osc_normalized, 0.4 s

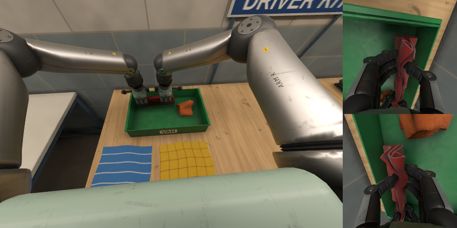R 642 -14 97, 28 -1 -96, -96 0 -28, 8, tips 0 -11 144, 23 9 146, 0 15 147, -23 9 145. L 643 130 95, 28 1 -96, 96 0 28, 9, tips 0 13 144, 23 -11 146, 0 -14 147, -23 -11 145. Base. Head -5 55. Camera 128 -6 652, 57 -5 -82, -9 -100 0

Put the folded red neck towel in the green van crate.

[-0.204, -0.001, -0.155, -0.005, 0.043, 0.001, 1.00, 0.000, 0.000, 0.000, 0.000, 0.000, 0.000, 0.000, 0.000, 0.000, 0.000, 0.000, 0.000, -0.206, 0.000, -0.158, 0.002, 0.041, 0.000, 1.00, 0.000, 0.000, 0.000, 0.000, 0.000, 0.000, 0.000, 0.000, 0.000, 0.000, 0.000, 0.000, 0.000, 0.000, 0.000, 0.000, 0.000]
